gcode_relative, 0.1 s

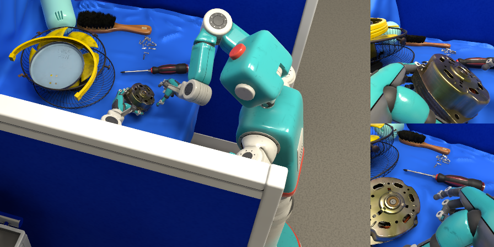R 382 -80 59, 66 24 -71, 23 -97 -12, 46, tips 10 -7 80, 10 69 80, 4 29 52, -7 26 49, -14 25 47. L 445 -48 41, -53 -65 -54, -71 69 -14, 63, tips 10 12 79, 15 -75 80, 3 -75 81, -9 -73 79, -19 -67 69. Camera 67 981 1457, 12 -57 -81, -96 -27 4

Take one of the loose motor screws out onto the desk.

T1 G91 G1 X0.0 Y0.0 Z0.0 A0.0 B0.0 C0.0 S46.9
T1 M100 (middle) -0.5 1.3 -2.5
T2 G91 G1 X0.0 Y0.0 Z0.0 A0.0 B0.0 C0.0 S62.3
